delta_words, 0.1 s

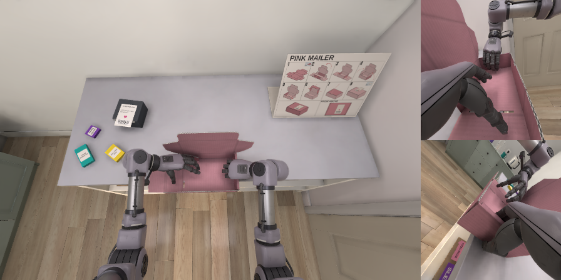R 102 808 154, -8 98 18, -100 -8 2, 25, tips 16 27 124, 22 66 125, 5 69 125, -13 69 121, -33 69 109. L -105 781 140, 38 87 -31, -89 25 -39, 96, tips 15 12 123, 26 -105 125, 5 -106 125, -16 -106 122, -40 -101 104. Base. Camera 1605, 0 93 36, 100 0 0

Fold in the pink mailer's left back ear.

R right 2 down 17 near 5 tipright 1 open 9t500492501i500502501m500500500r500500500l500500500 L left 1 up 25 near 7 tipnear 3 ccw 2 tipleft 1 close 1t500501500i500500500m500499500r500500500l500499500 B500500500
